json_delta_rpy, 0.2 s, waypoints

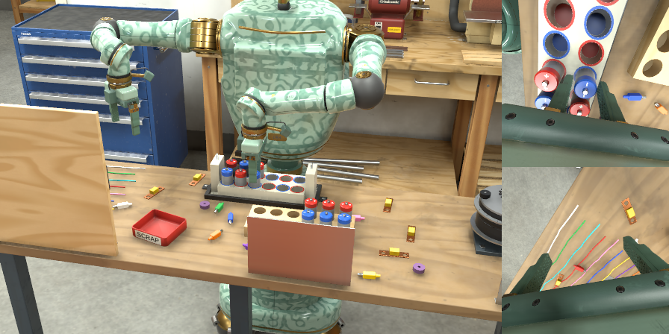R 348 -411 178, 0 0 -100, 62 78 0, 110. L 390 -21 77, 0 0 -100, 100 0 0, 38. Base. Camera 1828 294 917, -85 -19 -49, -21 98 -1

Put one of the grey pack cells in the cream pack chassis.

{"right": {"position": {"x": 0.1, "y": 0.0, "z": 0.0}}, "left": {"position": {"x": 0.4, "y": 0.8, "z": 28.6}, "rotation": {"roll": 0.0, "pitch": -0.1, "yaw": 0.0}}}
